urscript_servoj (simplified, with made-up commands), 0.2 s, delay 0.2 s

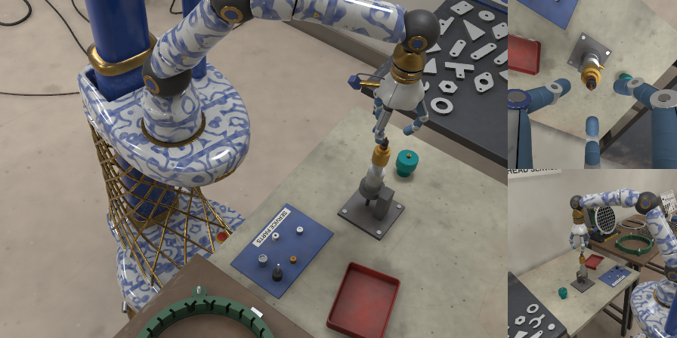R joints -15 29 27 73 -12 81 -64, 484 277 293, -1 0 -100, -27 96 1, 58, tips 0 -38 147, 32 19 146, -32 18 146. Torso joints 499. Base. Camera 983 -476 1213, -49 39 -78, 60 80 2
servoj([-0.2705, 0.4984, 0.4705, 1.2776, -0.2108, 1.4213, -1.1206])
rq_move(150)
set_thumb([0.000, -0.038, 0.147])
set_index([0.032, 0.019, 0.146])
set_middle([-0.032, 0.018, 0.146])
set_torso([0.499])
set_base([0.000, 0.000, 0.0000])

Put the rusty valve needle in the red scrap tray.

servoj([-0.2645, 0.5008, 0.4684, 1.3179, -0.2130, 1.3792, -1.1212])
rq_move(187)
set_thumb([0.000, -0.025, 0.147])
set_index([0.022, 0.012, 0.146])
set_middle([-0.022, 0.012, 0.146])
